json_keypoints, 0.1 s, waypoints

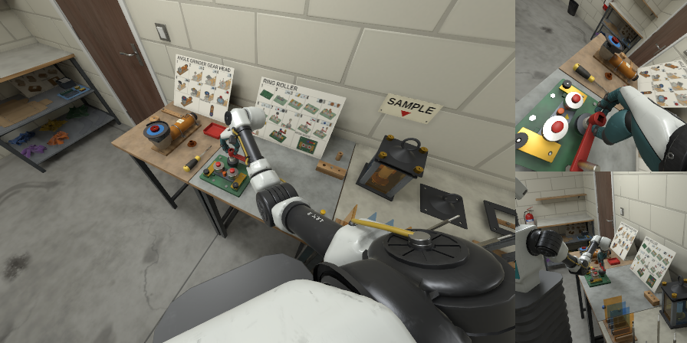R 629 -136 123, 0 1 -100, 78 63 0, 22, tips 15 28 124, 24 64 125, 6 65 125, -10 42 56, -22 42 51. Base. Head -22 52. Camera 62 -31 701, 57 -23 -79, -38 -93 0
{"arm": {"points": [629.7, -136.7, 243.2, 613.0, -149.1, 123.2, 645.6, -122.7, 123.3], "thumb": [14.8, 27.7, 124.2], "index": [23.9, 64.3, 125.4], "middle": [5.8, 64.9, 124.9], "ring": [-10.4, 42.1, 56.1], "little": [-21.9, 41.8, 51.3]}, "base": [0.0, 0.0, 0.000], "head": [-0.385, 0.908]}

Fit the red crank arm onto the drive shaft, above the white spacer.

{"arm": {"points": [629.6, -136.8, 227.6, 618.6, -144.7, 107.6, 639.8, -127.5, 107.6], "thumb": [17.7, 53.1, 115.5], "index": [21.8, 52.3, 121.6], "middle": [5.4, 54.7, 120.4], "ring": [-10.6, 42.4, 55.7], "little": [-21.2, 40.9, 52.0]}, "base": [-0.1, -0.3, 0.000], "head": [-0.377, 0.909]}
